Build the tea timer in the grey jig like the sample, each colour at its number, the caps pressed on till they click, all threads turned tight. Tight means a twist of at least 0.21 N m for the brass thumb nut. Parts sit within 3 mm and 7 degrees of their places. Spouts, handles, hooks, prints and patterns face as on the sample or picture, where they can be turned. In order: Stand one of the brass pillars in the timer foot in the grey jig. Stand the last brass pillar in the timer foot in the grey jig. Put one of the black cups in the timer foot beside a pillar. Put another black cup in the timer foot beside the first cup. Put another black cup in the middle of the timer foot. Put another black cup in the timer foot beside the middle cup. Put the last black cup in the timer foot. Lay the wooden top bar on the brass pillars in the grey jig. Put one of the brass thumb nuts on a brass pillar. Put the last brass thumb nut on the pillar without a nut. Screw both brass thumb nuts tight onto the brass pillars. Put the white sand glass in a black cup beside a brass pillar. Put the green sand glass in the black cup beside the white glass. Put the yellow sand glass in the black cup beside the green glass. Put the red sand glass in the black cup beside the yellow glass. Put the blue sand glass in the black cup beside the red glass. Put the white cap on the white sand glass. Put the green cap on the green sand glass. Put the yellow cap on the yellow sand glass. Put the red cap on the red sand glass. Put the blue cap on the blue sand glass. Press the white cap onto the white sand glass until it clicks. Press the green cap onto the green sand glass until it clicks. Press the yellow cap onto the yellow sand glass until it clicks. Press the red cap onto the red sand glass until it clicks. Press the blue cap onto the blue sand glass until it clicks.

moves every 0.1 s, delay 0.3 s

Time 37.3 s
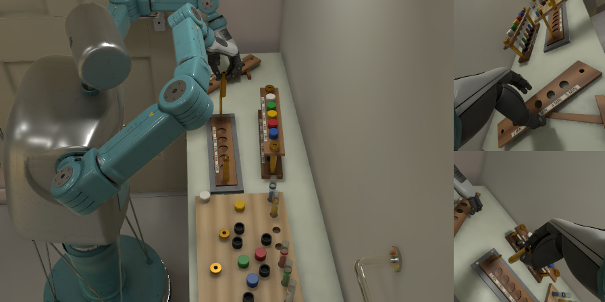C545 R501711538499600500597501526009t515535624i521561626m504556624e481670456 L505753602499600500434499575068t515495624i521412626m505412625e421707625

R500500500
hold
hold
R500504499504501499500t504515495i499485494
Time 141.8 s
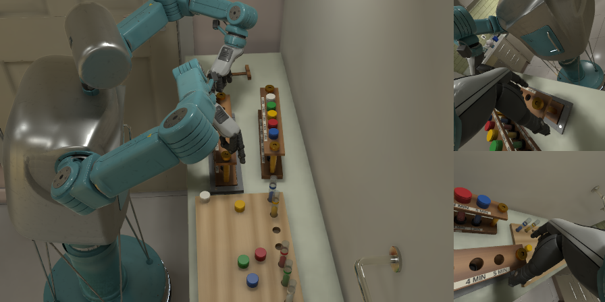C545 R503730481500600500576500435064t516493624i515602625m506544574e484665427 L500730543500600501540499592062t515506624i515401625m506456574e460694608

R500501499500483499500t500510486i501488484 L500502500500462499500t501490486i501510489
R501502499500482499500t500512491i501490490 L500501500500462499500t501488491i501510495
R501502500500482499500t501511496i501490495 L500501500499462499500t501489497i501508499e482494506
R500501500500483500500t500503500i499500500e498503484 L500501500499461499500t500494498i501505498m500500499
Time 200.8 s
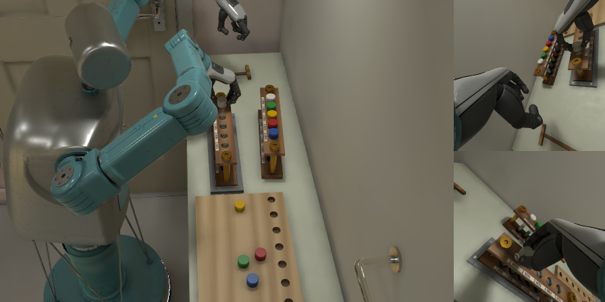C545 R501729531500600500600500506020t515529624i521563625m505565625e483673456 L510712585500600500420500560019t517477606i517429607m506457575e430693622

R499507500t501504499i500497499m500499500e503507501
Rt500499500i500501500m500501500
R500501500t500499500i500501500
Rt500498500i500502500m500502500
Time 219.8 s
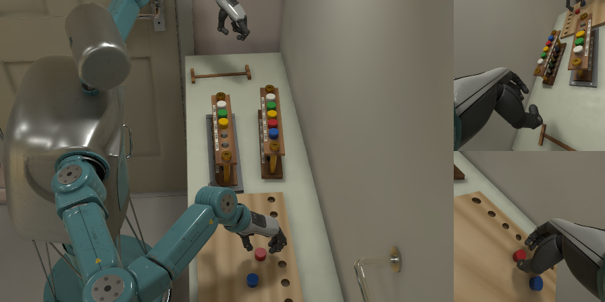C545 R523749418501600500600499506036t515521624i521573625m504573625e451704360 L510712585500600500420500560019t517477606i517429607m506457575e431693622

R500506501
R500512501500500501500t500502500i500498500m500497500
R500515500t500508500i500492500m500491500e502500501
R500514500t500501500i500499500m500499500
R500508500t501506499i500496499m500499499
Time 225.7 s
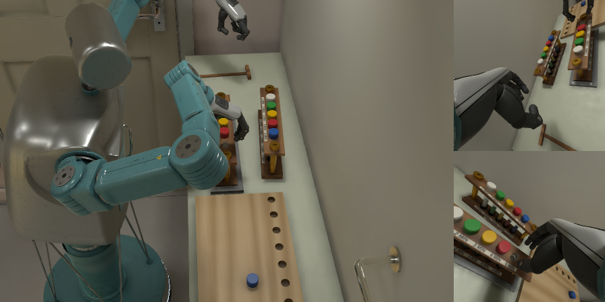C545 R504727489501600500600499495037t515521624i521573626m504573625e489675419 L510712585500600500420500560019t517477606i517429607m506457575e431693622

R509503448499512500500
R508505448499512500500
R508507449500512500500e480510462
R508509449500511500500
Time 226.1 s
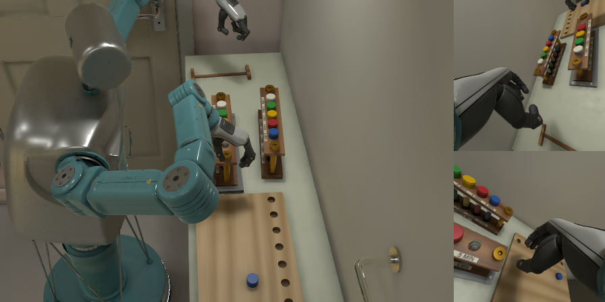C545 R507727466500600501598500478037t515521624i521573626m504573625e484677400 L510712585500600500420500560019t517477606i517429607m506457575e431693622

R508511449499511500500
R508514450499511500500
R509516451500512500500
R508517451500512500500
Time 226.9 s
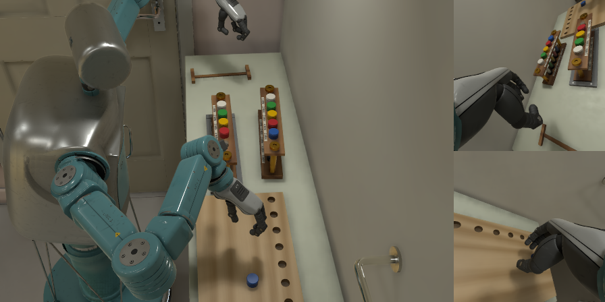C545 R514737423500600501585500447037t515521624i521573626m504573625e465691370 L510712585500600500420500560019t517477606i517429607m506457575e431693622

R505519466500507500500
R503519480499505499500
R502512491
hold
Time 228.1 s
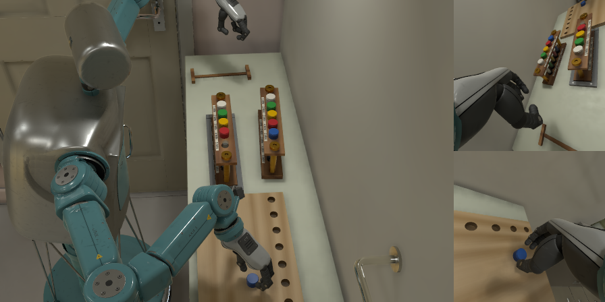C545 R517751400500600500574500433037t515521624i521573626m504573625e452701360 L510712585500600500420500560019t517477606i517429607m506457575e431693622

Rt500504500i500494500m500496500
Rt500505499i500497499m500500499
Rt501511497i500495498m500498499
Rt501511497i500495498m500498499
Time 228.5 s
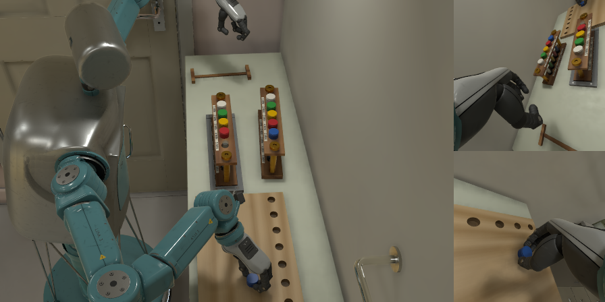C545 R518755401500600500574500433024t515527625i521566626m504565625e453702361 L510712585500600500420500560019t517477606i517429607m506457575e431693622

R500498501t501511497i500492498m500495499
R499486505501499500500
R498474512501497500500i499492498
R496470527500493500500
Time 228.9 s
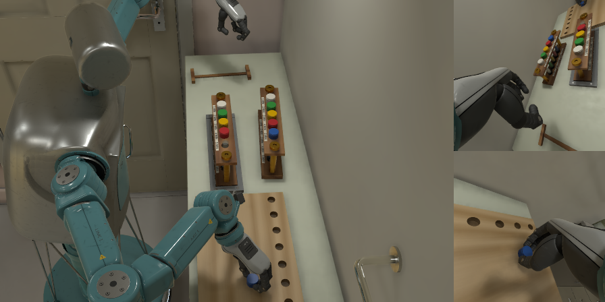C545 R518755401500600500574500432021t515529624i521566625m504566625e453702361 L510712585500600500420500560019t517477606i517429607m506457575e431693622

R493472540499490500500e520481513
R492474546500489500500e523478517 Le499498500
R492475547500488501500e523477519
R492476548500488501500
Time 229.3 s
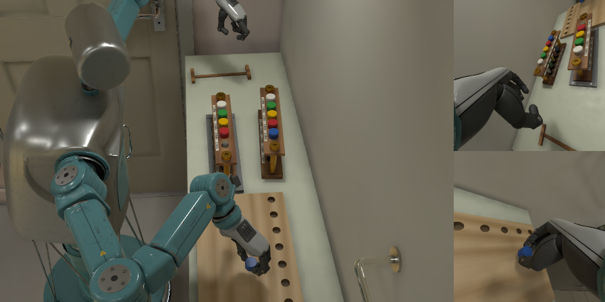C545 R516745409500600500578500438021t515529624i521565625m504565625e455699362 L510712585500600500420500560019t517477606i517429607m506457575e431693622

R492476549500488500500t501511497
R491478549501488500500
R491481549501487500500
R492484551500487500500e521478534
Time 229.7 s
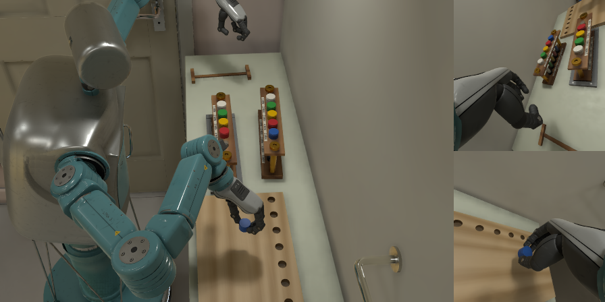C545 R513735429500600500588500452021t515529624i521565625m504565625e465690370 L510712585500600500420499560019t517477606i517429607m506457575e430693622

R492487552500487500500e520479537
R491491553500487501500e519483537
R491494553501487501500t501512497i500492498
R491497553501486500500t501511497
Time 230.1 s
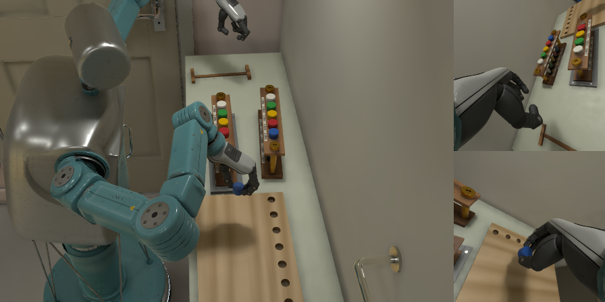C545 R510727450500600500595500469021t515529624i521565625m504565625e475681383 L510712585500600500420500560019t517477606i517429607m506457575e431693622

R491499554501486500500t501513496m500495498
R491499553501487500500t501514496i499491497
R491501550501487500500t501513497e509495540
R493508538500490500500t501514496i499490497
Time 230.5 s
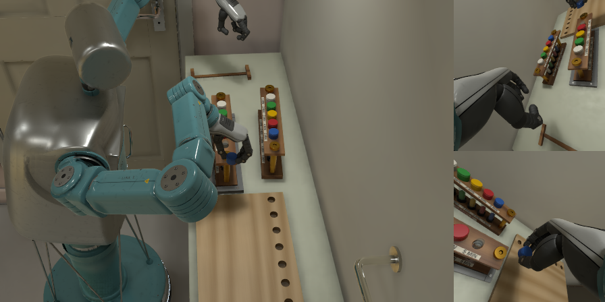C545 R506725473499600500599501489021t515529624i522565625m504565625e483675400 L510712585500600500420500560019t517477606i517429607m506457575e431693622

R496514523500494499500t501515496m501494498
R499511510t501513496i499492498m501495498
R500504502501499500500t501510498i499494499m501496499
hold
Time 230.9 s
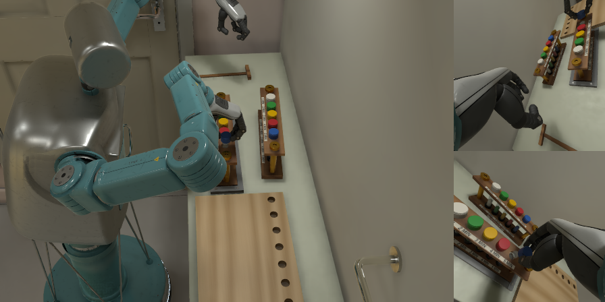C545 R503727492499600499600501505020t515529624i521565625m504564625e488674417 L510712585500600500420500560019t517477606i517429607m506457575e430692622

hold
Rt501511497i500493498
R500503500
R500507500
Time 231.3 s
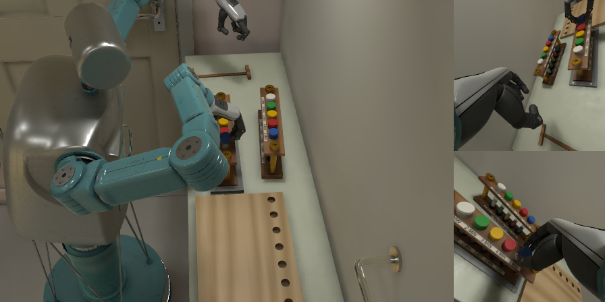C545 R503729493500600500600500506021t515529624i521565626m504565625e489675419 L510712585500600500420500560019t517477606i517429607m506457575e430693622

R499510500
R500510500
R500508500t500505499i500497499m500498499
Rt500500501i499500500m500499500
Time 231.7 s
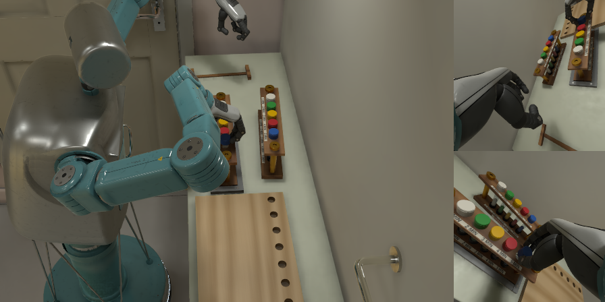C545 R503730493499600500600501506021t515529624i521565625m504565625e489676419 L510712585500600500420500560019t517477606i517429607m506457575e430693622

Rt500499500i500501500m500501500
R500501500t500499500i500502500m500502500
Rt500498499i500502500m500503500
Rt500497500i500503500m500503500
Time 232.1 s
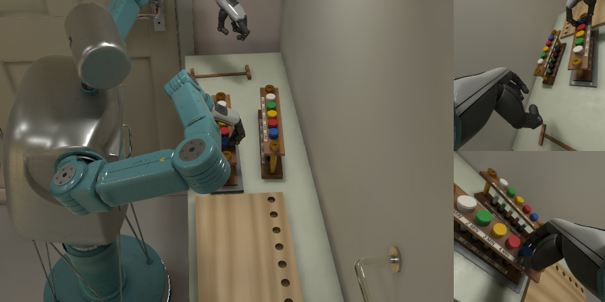C545 R503733493500600500600500506023t515527625i521566626m504565625e490678419 L510712585500600500420500560019t517477606i517429607m506457575e430693622

Rt500495500i500505500m500505500
Ri500504500
Rt500498500i500502500
hold
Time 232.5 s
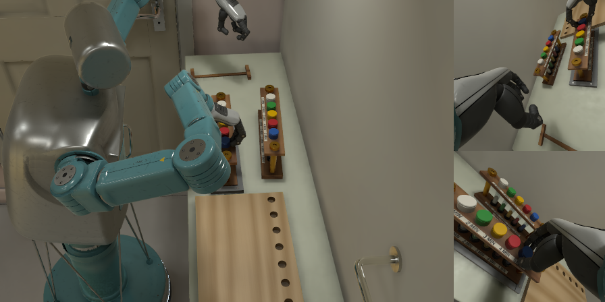C545 R503733493500600500600500506028t515525625i521568626m504568625e490678419 L510712585500600500420500560019t517477606i517429607m506457575e430693622

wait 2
R500490500
R500480501t500504500i500496500m500497500
R499473508t500506500i500494500m500495500
R499472517t500506500i500494500m500495500
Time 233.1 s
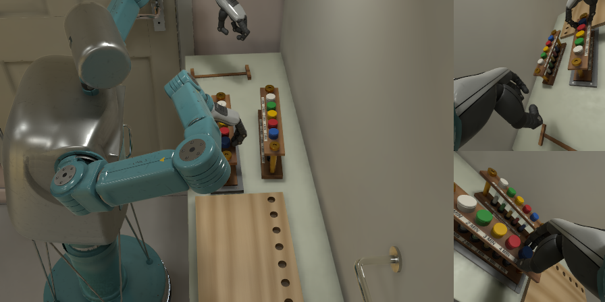C545 R503733493500600500600500506034t515522625i521571626m504572625e490678419 L510712585500600500420500560019t517477606i517429607m506457575e430693622

R498480528t500506500i500494500m500495500e495486527
R498490535t500505500i500494500m500495500
R497497539500500499500t500505500i500494500m500495500
R498499540t500505500i500494500m500495500
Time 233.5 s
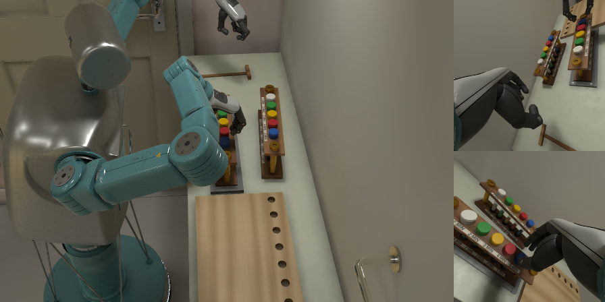C545 R502723496500600500600500506025t515527625i521566626m504567625e488673422 L510712585500600500420500560019t517477606i517429607m506457575e430693622

R498502540t500505500i500494500m500495500
R497505539t500505500i500494500m500495500
R497508537t500505500i500493500m500495500
R498510534t500505500m500494500e492506534
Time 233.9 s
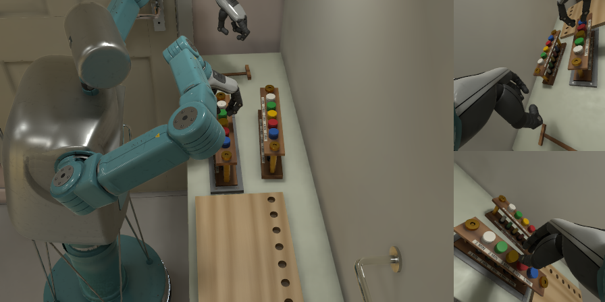C545 R502720512500600500600500506013t515533625i521559626m504562626e487671438 L510712585500600500420500560019t517477606i517429607m506457575e430693622

R499513523t500505500m500494500e494504521
R499515512t500503500i500497499m500499500e498505511
R500516504t501510496i499493497m500497498e502507504
R500516500t502519492i498487494m500494497
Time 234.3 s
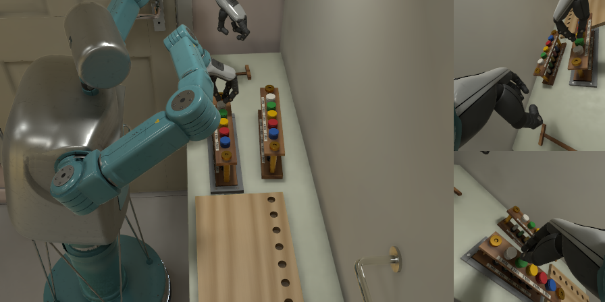C545 R501724528500600500600500506001t515539625i522553626m504556626e484673453 L510712585500600500420500560019t517477606i517429607m506457575e430693622

R500514500t503524489i498484492m500492496
R500515499
R500516499t506530484i498478489m501492496
R500515499t506530484
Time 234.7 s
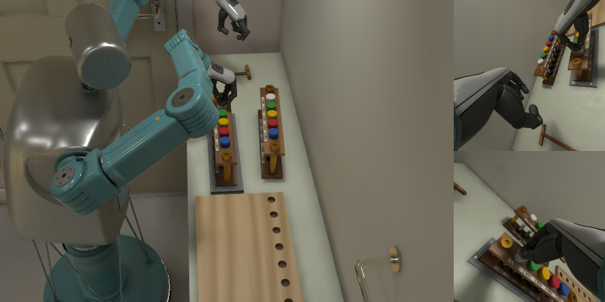C545 R501729531501600500600499506000t514543624i521550625m504551624e484676457 L510712585500600500420500560019t517477606i517429607m506457575e430693622

R500509499
R499502500
R499497498m500492495
R499493495
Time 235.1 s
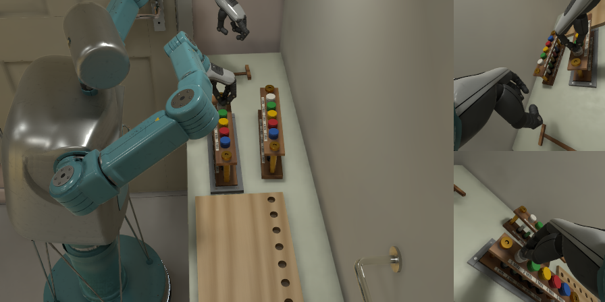C545 R501730531501600502600498505000t514545623i521549625m505549624e485676456 L509712584500600500420500560019t517477606i517429607m506457575e430693622

R500491487i497480489
R501493481
R502498480
R501503483
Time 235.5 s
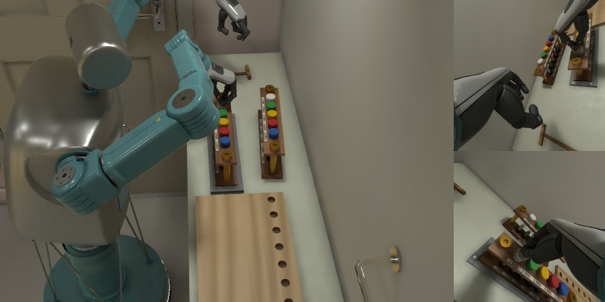C545 R501729530500600500600500506000t514546623i522549625m505550624e485676455 L510712585500600500420500560019t517477606i517429607m506457575e431693622

R500509490
R500513496t505525487i498481490m500493496
R500514500t504517491i499487494m500496498
R500515500t503510495i500493497m499499499e501504503
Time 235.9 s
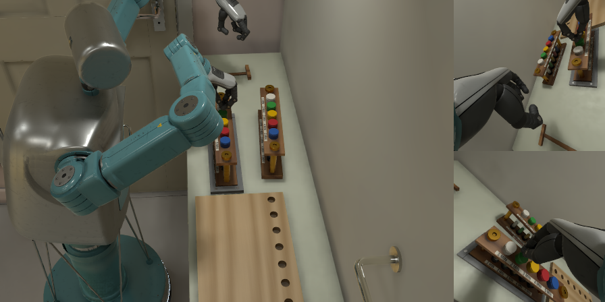C545 R501727522500600501600500506000t513546623i521549625m505550624e487675448 L510712585500600500420500560019t517477606i517429607m506457575e430693622

R500516500t504519490i497487494m500496498
R500513500t504525486i495488493m500493497
R500507498i497486492
R499500497i498486492
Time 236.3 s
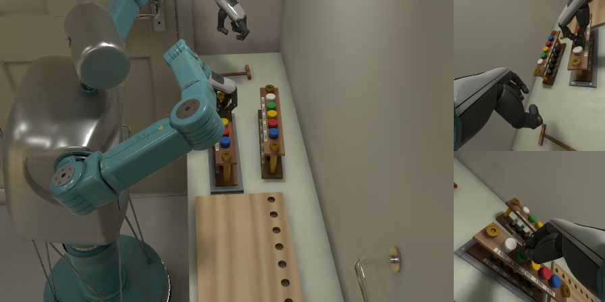C545 R501730521501600501600499506000t514547622i525544623m504550623e488675447 L509712584500600500420500560019t517477606i517429607m506457575e430693622

R500495495t507524488i499485492m503492497
R500492494t508524487
R500491488
R501493482
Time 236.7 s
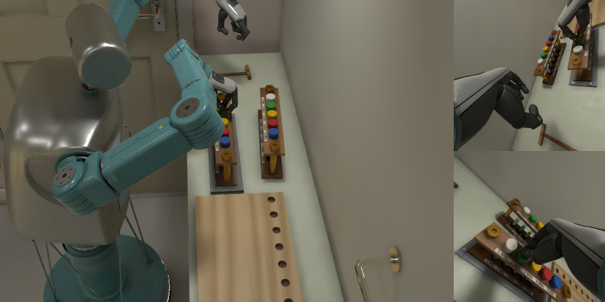C545 R501730522500600501600499506000t511549621i520544623m502550623e487675447 L510712585500600500420500560019t517477606i517429607m506457575e431693622

R502498480m500490494
R501503483
R501509490t505520489i499487493m499491495
R501513497t504513493i500492496m499494497
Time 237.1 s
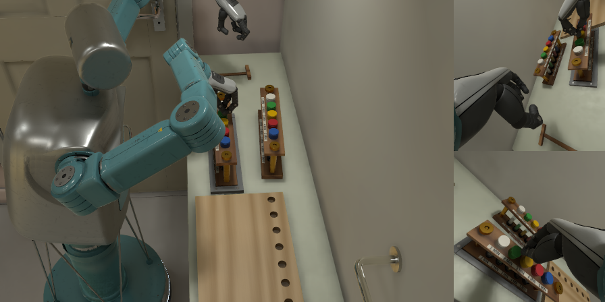C545 R501727517500600500600500506000t513549621i521545623m505552625e488674442 L510712585500600500420500560019t517477606i517429607m506457575e431693622

R500515500t502506497i501497499m499497499e502504501
R499514500t501498500i501503501m500501501e501503503
R498515500t499494501i500507503m499503503
R499514500
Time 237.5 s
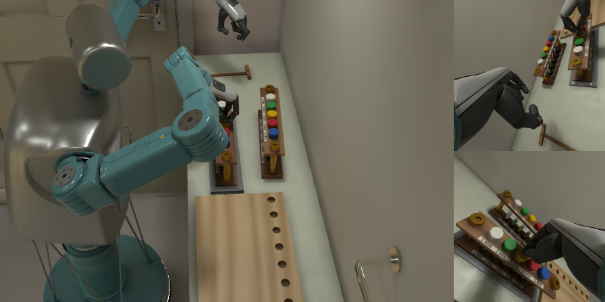C545 R502730512501600501600499506000t513550621i521544623m504551624e489675438 L510712585500600500420500560019t517477606i517429607m506457575e431693622

R500507499t499496501m499503503
R500501499i502506502
R500496497t499496500m499504503
R500492493
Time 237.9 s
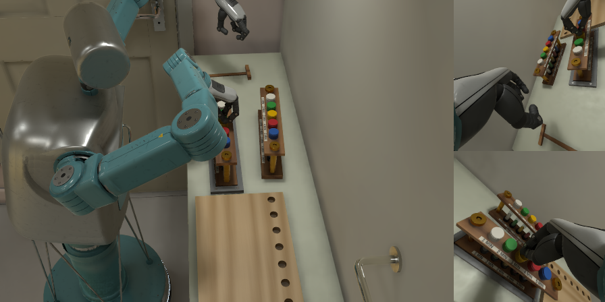C545 R502730512502600501600498506000t512547621i522544623m503551623e489675438 L509712585500600500420500560019t517477606i517429607m506457575e430693622

R501491487i502504502
R501493482m500499500
R501498481t502511497i499493498m501495498
R501503483t504523491i496484493m501491495
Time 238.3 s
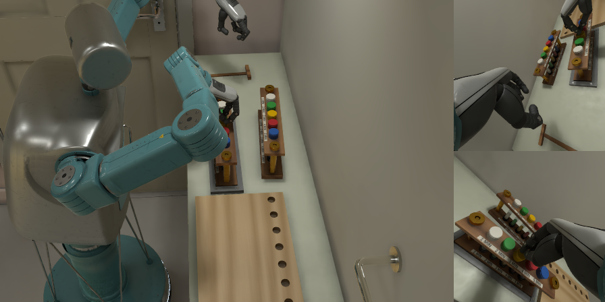C545 R502728511500600500600500506000t511545621i524549625m502555626e489674437 L510712585500600500420500560019t517477606i517429607m506457575e431693622

R501509490t505527487i496482491m502489494
R501514496t505520490i499486493m502491495
R500515500t506513494i504492497m502493497
R499515500t505505497i505498499m501496498e502504501
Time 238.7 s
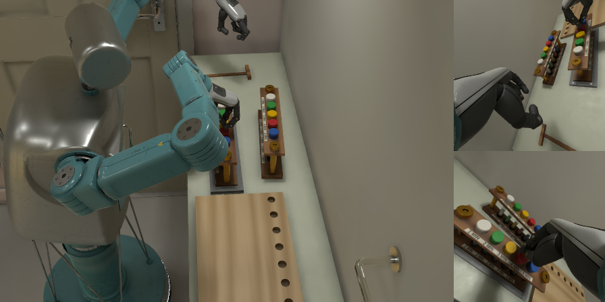C545 R502727503500600500600500506000t512548620i522547624m502553626e489674429 L510712585500600500420500560019t517477606i517429607m506457575e430693622

R499515500t503498500i505503501m501500500e501502501
R498513500t500494501i501507502m500502502e502504501
R498507500e502504501
R498500500t501496501
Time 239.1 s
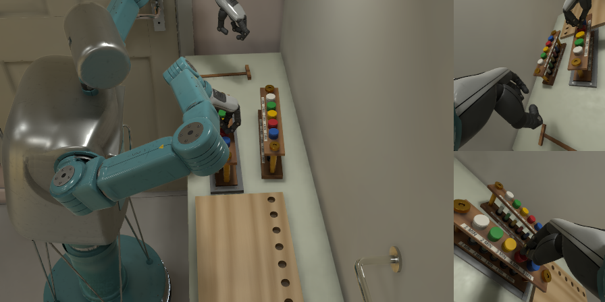C545 R503730502502600501600498506000t512549620i523543623m502552624e490675428 L509712584500600500420500560019t517477606i517429607m506457575e431693622

R499496498t501496501m500502503
R500493495
R501491488
R501493482m500499499
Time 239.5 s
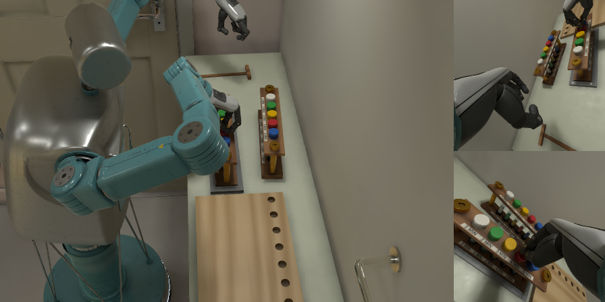C545 R502730502501600500600499506000t511546620i523545624m503553625e489674429 L510712585500600500420500560019t517477606i517429607m506457575e431693622

R501498480m500498499
R501502483i502505502m501498499
R501503490
hold
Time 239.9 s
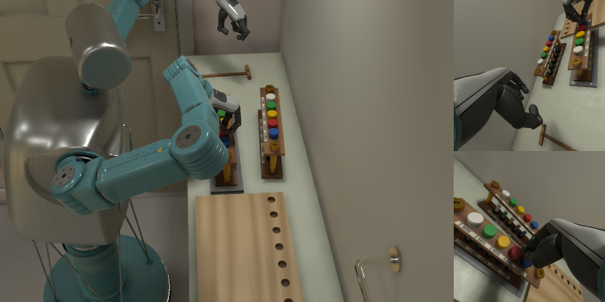C545 R502727498500600500600500506000t511545620i523545624m503555626e489674423 L510712585500600500420500560019t517477606i517429607m506457575e431693622

Rt501504499i500499499m500497498
R500500500t503516494i498489496m501493497
Rt504527487i497482491m501489494
R500503500t503522489i497486493m501491495
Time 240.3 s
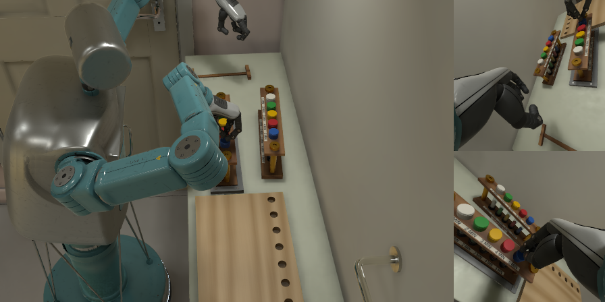C545 R503727493500600500600500506000t512543620i525550626m504553626e489675419 L510712585500600500420500560019t517477606i517429607m506457575e431693622

R500509500t501512494i499494497m501493496e501502502
R500514500t503505498i504499500m501495498e502504502
R500514500t503497501i506505502m501497499e502504502
R499515500t500493501i502507503m500500501
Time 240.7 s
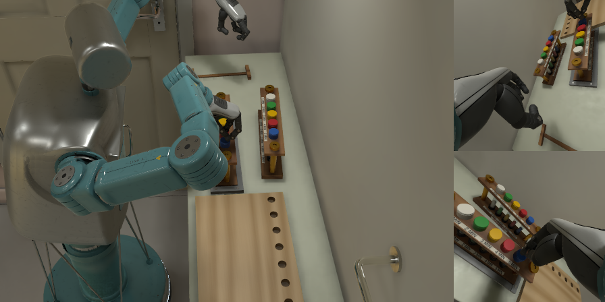C545 R503728493500600500600500506000t510549619i519543623m503553625e489675419 L510712585500600500420500560019t517477606i517429607m506457575e431693622

R498514500
R498510500
R498504500i502506502
R498492499t500494502i502508503m499503503
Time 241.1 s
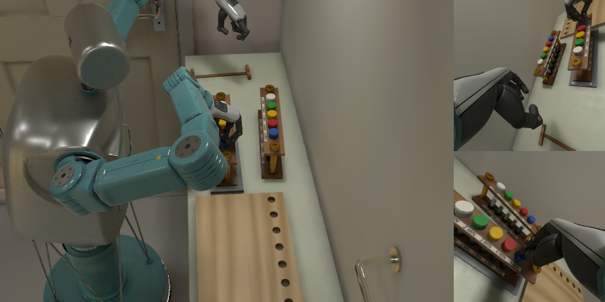C545 R503730493502600501600498506000t512547620i523544623m504552624e489675419 L510712584500600500420500560019t517477606i517429607m506457575e430693622

R497478497t500486503i503514504m499510503
R494467490t500478502i501522503m500516501
R489467479t501479501i501521502m501517500
R484472470t501486501i499516500m501512499
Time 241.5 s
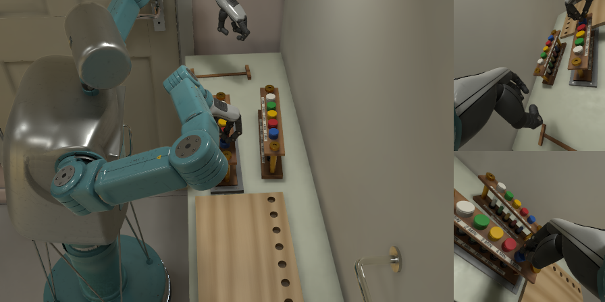C545 R503729493500600500600500506000t512544619i524548625m503554626e489674419 L510712585500600500420500560019t517477606i517429607m506457575e431693622

R481476465i499509499
R482480466t501499501i498502498m500501499e482491468
R484484470t501501501i497499498
R489489479t501501501
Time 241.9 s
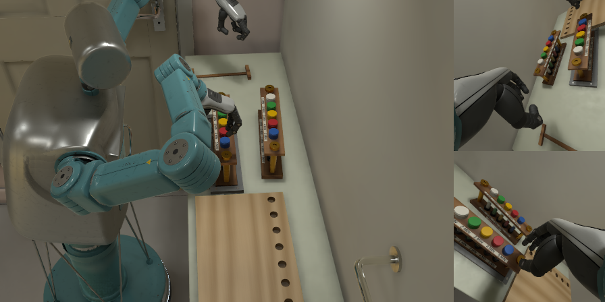C545 R498716485501600501600499506034t512522622i526571628m504571626e484669410 L510712585500600500420500560019t517477606i517429607m506457575e430693622

R495495490t501501501
hold
Rt501501501
Rt501501501i499500500
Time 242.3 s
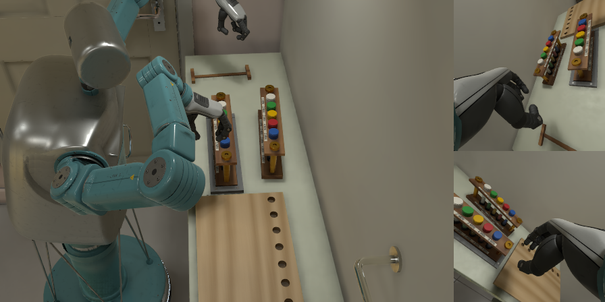C545 R491709473501600501600499506036t513521623i523572626m504572625e477667398 L510712585500600500420500560019t517477606i517429607m506457575e430693622

hold
hold
hold
hold
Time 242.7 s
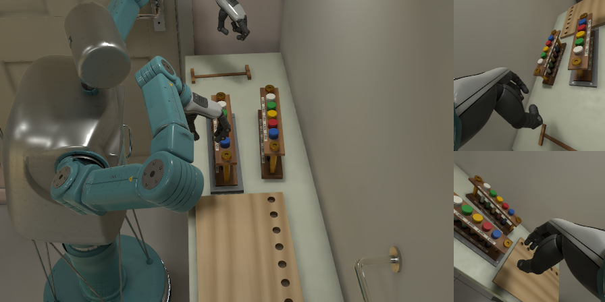C545 R491708472500600500600500506036t514521624i522572626m504572625e477667398 L510712585500600500420500560019t517477606i517429607m506457575e430693622

hold
hold
hold
hold
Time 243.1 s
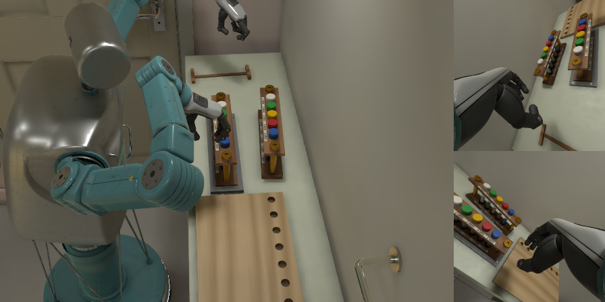C545 R491709472500600500600500506035t515522625i521572626m504572625e477667398 L510712585500600500420500560019t517477606i517429607m506457575e430693622

hold
hold
hold
hold
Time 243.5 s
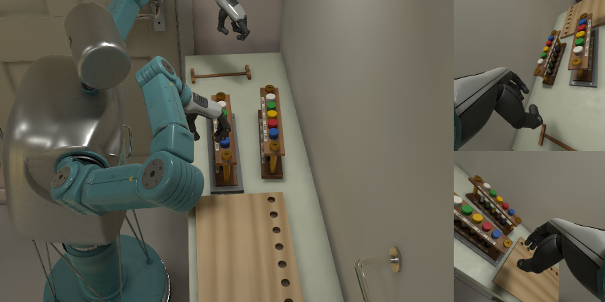C545 R491709472500600500600500506035t515522625i521572626m504572625e477667398 L510712585500600500420500560019t517477606i517429607m506457575e430693622

done
